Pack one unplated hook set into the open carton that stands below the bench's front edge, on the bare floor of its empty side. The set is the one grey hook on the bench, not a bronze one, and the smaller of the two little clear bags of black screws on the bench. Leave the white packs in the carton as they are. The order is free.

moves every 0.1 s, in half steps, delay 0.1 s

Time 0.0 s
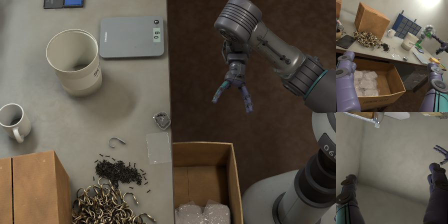C563 R539780393485507401593535488083t500450596i508549597m492549597e538725417 L590786308407507537532460586083t500550596i508451597m492451597e682763291

hold
R498502500
R492508501505504495500
R480518503512510490500e502496498
R467528508520516484500e506494501
R452538514526526475500e506494499
R437546523529538469500e506492497
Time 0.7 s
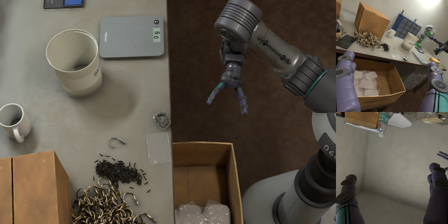C563 R533785395477519405595527483083t500450596i508549597m492549597e539724417 L590786308407507537532460586083t500550596i508451597m492451597e682763291

R423548536530554462500e508492497
R411546550527570457500e510490496
R404538565518584454500e510488496
R402528580506602454500e509488494
R410516589492618455500e511488494
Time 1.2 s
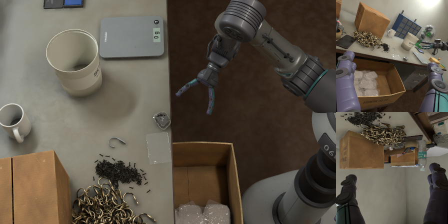C563 R510798408442554439573501432083t500450596i508549597m492549597e541722416 L590786308407507537532460586083t500550596i508451597m492451597e682763291

R423504595477630459500e513486494
R441496593460638466500e513488496
R462492584445644473500
R481490566433644479500
R497492543426642484500
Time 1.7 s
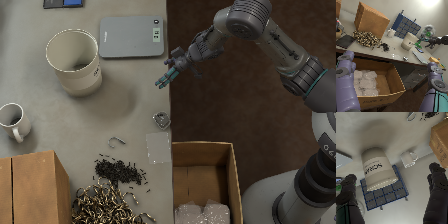C563 R493798433429570505456461419083t500450596i508549597m492549597e545718416 L590786308407507537531460586083t500550596i508451597m492451597e682763291

R507496519421638489500
R513498496419630492500
R516496473419618492500
R515492457423604491500
R511490449431590490500
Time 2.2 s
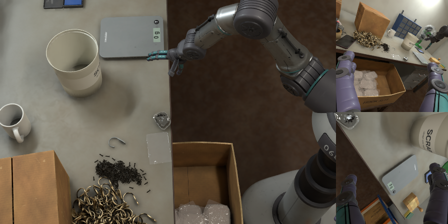C563 R496797433456588517423454545083t500450596i508549597m492549597e548716414 L590786308407507537531460586083t500550596i508451597m492451597e682763291

R505488446439574490500
R502488451450558491500e509496505
R503488461460542491500e507496507
R501490473472526493500e505498503
R500494486487514496500
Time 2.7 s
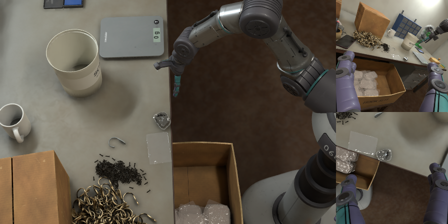C563 R497794420468595493462494592083t500450596i508549597m492549597e550715414 L590786308407507537532460586083t500550596i508451597m492451597e682763291

hold
hold
hold
R500502502 L500502500
R500510502e501510504 L500510500e500510500
R500524500e500524502 L500522500e500524500
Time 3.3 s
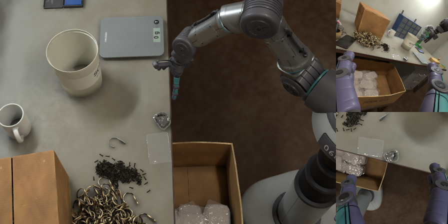C563 R497794419469595491465497594083t500450596i508549597m492549597e549715414 L590787308407507537532460586083t500550596i508451597m492451597e682764291

R500536500e500536500 L500536500e500536500
R500546500e498542502 L500546500e498542498
R500552500e495546505 L500552500e495544497
R500546500e496544503 L500546500e498542498
R500540500e500540500 L500542500e498540498
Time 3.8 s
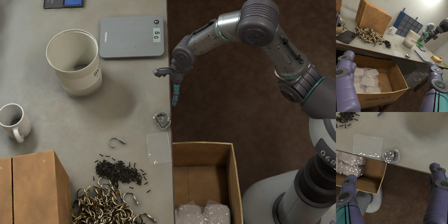C563 R497806419469595491465497594083t500450596i508549597m492549597e549727415 L591798308407507537531460586083t500550596i508451597m492451597e681774291

R500540500e500540500 L500540500e500540500
R500538500e502540500 L500538500e500540500
R500540500e502540500 L500540502e500540500
R500540500e502540500 L500540502e500542500
R502542500e500542500 L500542500e500542500
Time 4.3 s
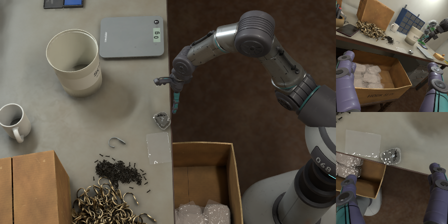C563 R497817419469595491465497594083t500450596i508549597m492549597e549738415 L591810308407507537531460586083t500550596i508451597m492451597e681786291

R500540500e500540500 L500540500e500542500
R500538500e500540500 L500538500e500540500
R500538500e502540498 L500538500e500540500
R500536500e504540497 L500536500e502540502
R500526500e507534495 L500526500e505538503
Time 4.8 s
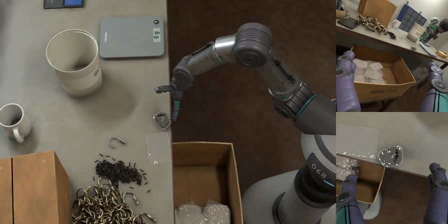C563 R497828419469595491465497594083t500450596i508549597m492549597e549749414 L591821308407507537532460586083t500550596i508451597m492451597e681797291

R500514502e506520497 L500514500e502524502
Re502506500
R500500500
hold
hold
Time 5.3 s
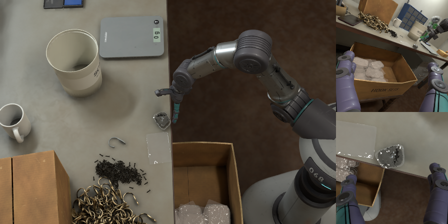C563 R497830419469595491465497594083t500450596i508549597m492549597e550751414 L590823308407507537532460586083t500550596i508451597m492451597e682800291

R500504500
R493518497t500504500i500496500m500496500
R485534495t500505500i500495500m500495500
R479546494
R479552494498500502500t500503500i500499500m500499500
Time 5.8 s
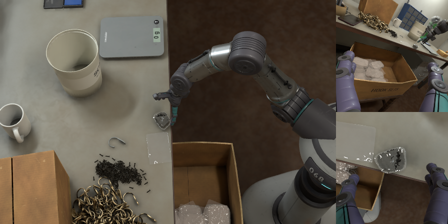C563 R494837418469595491465497594078t500455596i508544597m492544597e545755415 L590823308407507537531460586083t500550596i508451597m492451597e682800291

R485548495t500505501i500496501m500496501
R491540497t500500499i500499500m500499500
R496532499t500502500i500496500m500496500
R498526498t500505499i500494499m500494499
R498516500t500509500i500491499m500491499
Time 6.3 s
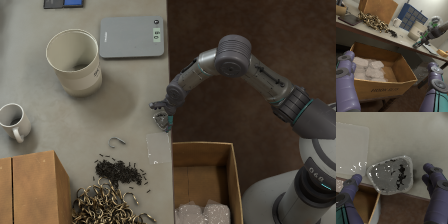C563 R492847417468594491465498594070t500458596i508540597m492540597e538762418 L590823308407507537531460586083t500550596i508451597m492451597e682800291

Rt500510500i500489500m500489500
Rt500508500i500489500m500489500
Rt500507500i500488500m500488500
Rt500506500i500488500m500488500
Rt500507500i500488500m500488500
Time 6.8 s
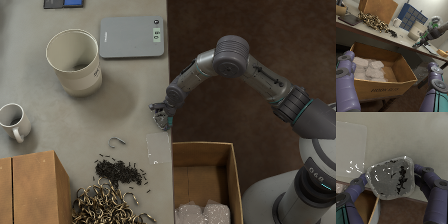C563 R492848417468594491465498594047t500467596i508527597m492526597e538763418 L590823308407507537531460586083t500550596i508451597m492451597e682800291

Rt500509500i500488500m500488500
Rt500510500i500488500m500488500
Rt500502500i500487499m500487499
Rt500504499i500495498m500495498
Rt500510498i500492497m500492497
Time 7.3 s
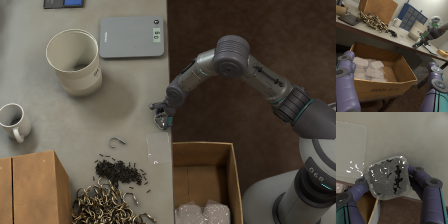C563 R492848418468594491465497594037t500469596i508517598m492517598e538762418 L590823308407507537532460586083t500550596i508451597m492451597e682800291

Rt500513498i500493497m500492497
R502498500t500508500i500495499m500495499
R502484498t500506500
R503466491502500498500i500495499
R509450480m500495499
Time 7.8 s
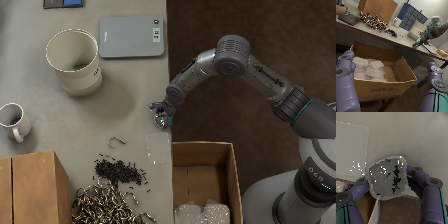C563 R492846417468594491465497594032t500473596i508517597m492516597e538762418 L590823308407507537531460586083t500550596i508451597m492451597e682800291

R515440469500500500500
R517448460t500507499m500494498
R517462460t500509499i500493498m500494498
R512478474t500510499i500492498m500493498
R507492491t500511498i500491498m500492498
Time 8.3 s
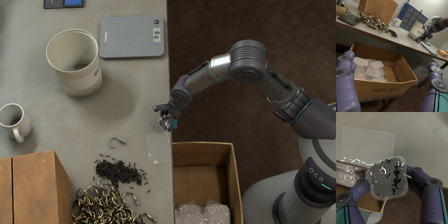C563 R496833408469595491465497594030t500474596i508516597m492515597e547752407 L590823308407507537531460586083t500550596i508451597m492451597e682800291

Rt500512497i500491497m500491497
Rt500512497i500490497m500491497
Rm500491497
Rt500511498
Ri500491498m500492498
Rm500492498
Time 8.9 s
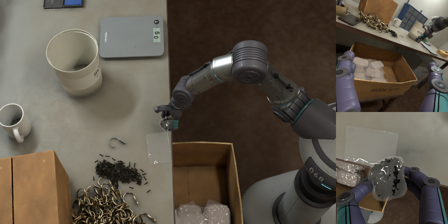C563 R496833408469595491465497594021t500479595i508512596m492512596e547752407 L590823308407507537531460586083t500550596i508451597m492451597e682800291

R512498488t500510498m500492498
R530500472502502498500i500491497m500491497
R551506455502506498500t500510497i500491497
R565512442502508498500t500510497i500491497m500491497
R569530439503508495500i500491497
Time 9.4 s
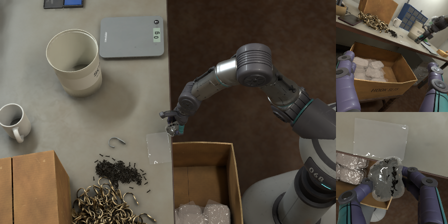C563 R502834402470595493467497594018t500481595i508511596m492510596e550750403 L590823308407507537531460586083t500550596i508451597m492451597e682800291

R565554442503506495500t500510497
R549576457502506498500i500491497
R534592474
R518602487
R505604495t500510497
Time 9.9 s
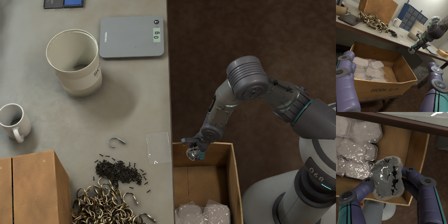C563 R518854389472596496472496596016t500481595i508509596m492508596e537761399 L590823308407507537531460586083t500550596i508451597m492451597e682800291

R500606498m500492497
R500606500
R503606504
R505606507t500510497
R510606510
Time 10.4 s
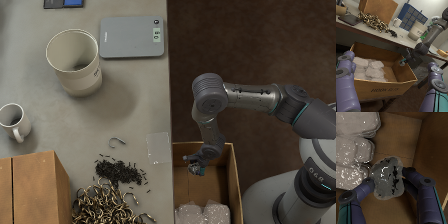C563 R518883389472596496472496596015t500481595i508509596m492508596e522791403 L590823308407507537531460586083t500550596i508451597m492451597e682800291

R515604516498500500500i500492497
R518602519
R520600521498500500500
R517592517498500500500
R513580514498500500500t500510497
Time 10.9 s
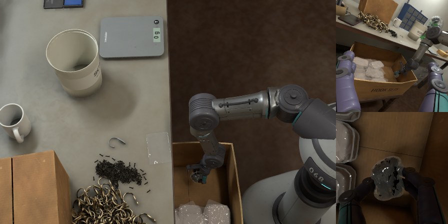C563 R522911393471596495473497596015t500481595i508508596m492507596e524819404 L590823308407507537531460586083t500550596i508451597m492451597e682800291

R506566509
R503554504
R500542500
R498532500
R498518500
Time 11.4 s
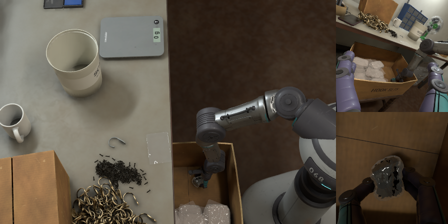C563 R523927394471595494473497596015t500482595i508508596m492507596e530832402 L590823308407507537531460586083t500550596i508451597m492451597e682800291

R500506498
hold
hold
R498498502498500502500
Rt500506499i500498499m500498499
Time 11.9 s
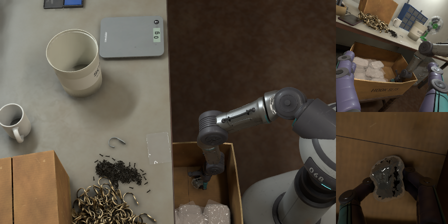C563 R522929394471595494472497596014t500482595i508508596m492507596e530833402 L590823308407507537531460586083t500550596i508451597m492451597e682800291

Rt500496501i500511501m500512501
Rt500487501i500522501m500523501
Rt500486500i500522500m500523500
Rt500488499i500518499m500520498
Rt500494500i500508499m500509499
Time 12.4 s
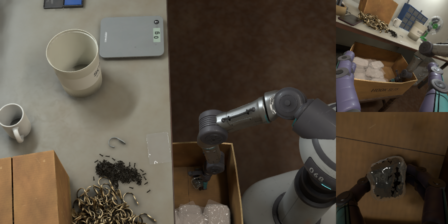C563 R522929394470595494473498596047t500469596i508528598m492528597e530833403 L590823308407507537531460586083t500550596i508451597m492451597e682800291

Rt500498500m500503500
R500496500m500499500
R502480500t500501500
R502460500502500500500m500499500
R499434496e471440499
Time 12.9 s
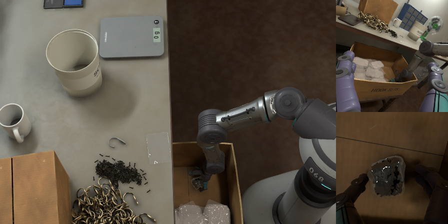C563 R522926394470595494473498596055t500466596i508533597m492533597e528829403 L590823308407507537531460586083t500550596i508451597m492451597e682800291

R497414492
R492402487502502500500
R487398482t500501500i500499500m500498500
R484396480502500498500t500504500i500495500m500495500
R484392480502500498500t500508500i500492500m500492500
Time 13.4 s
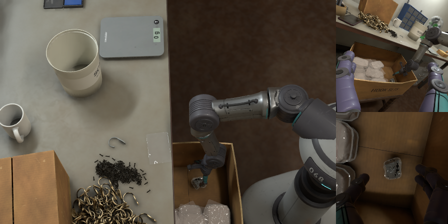C563 R520901391470595495473496596054t500467596i508533597m492532597e521804404 L590823308407507537532460586083t500550596i508451597m492451597e682800291

R489390486502502500500t500510500i500489500m500489500
R492390489t500509500i500488500m500488500
R495390493500504500500t500507500i500488500m500488500
R497390496498506500500i500495500m500495500
R498390498t500505500i500495500m500495500
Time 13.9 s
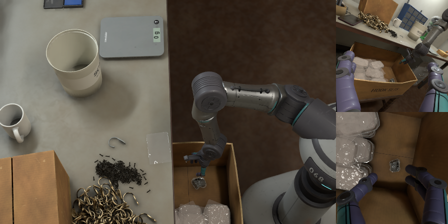C563 R518871388471596497476496597028t500478596i508518597m492518597e528774404 L590823308407507537532460586083t500550596i508451597m492451597e682800291

R498390500498504500500t500505500
R490392502498508500500t500505500
R476396502498514500500t500504499i500497499m500497499
R452408506498520502500t500501500i500499500m500499500
R431424510497526505500t500501500e551492420
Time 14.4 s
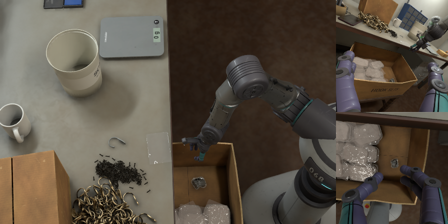C563 R515843389470595498485497599018t500484596i508514596m492514596e553751390 L591823308407507537532460586083t500550596i508451597m492451597e682800291

R411448513495532505500e504520440
R399472516497536505500e468538455
R395488516497536505500e449552466
R396494518497536507500
R396496518497536507500
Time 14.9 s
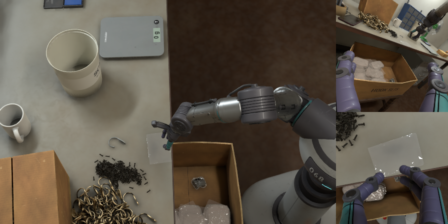C563 R489833393466594504516501599018t500485596i508514597m492514597e545762378 L590823308407507537531460586083t500550596i508451597m492451597e682800291

R397496516495534507500
R413496513497530507500
R435496511497522505500
R465496506498512502500
hold
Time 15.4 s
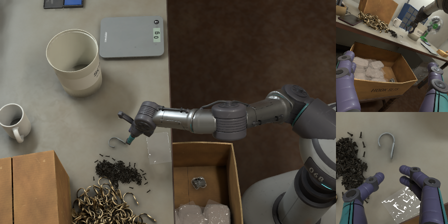C563 R467832397464593511541505591018t500485596i508514597m492514597e533776379 L590823308407507537531460586083t500550596i508451597m492451597e682800291

hold
hold
R492516503498506502500
R483532507498512502500
R479544510498514500500
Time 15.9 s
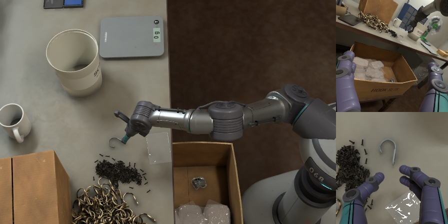C563 R465834398464592512545506589018t500485596i508514597m492514597e532779380 L591823308407507537532460586083t500550596i508451597m492451597e682800291

R479550510498514500500
R485546507498510500500
R490538504t500502500i500498500m500498500
R494530503t500505500i500495500m500495500
R498524500i500495500
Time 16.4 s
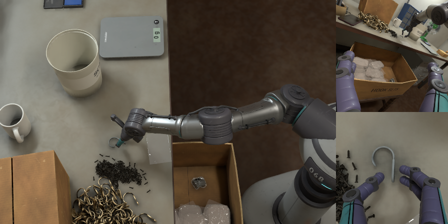C563 R461846399465593514552507585016t500486596i508514597m492513597e527789382 L590823308407507537531460586083t500550596i508451597m492451597e682800291

R500514500t500505500i500495500m500495500
Rt500505500i500495500m500495500
Rt500505500i500495500m500496500
Rt500505500i500495500m500496500
Rt500505500i500494500m500496500
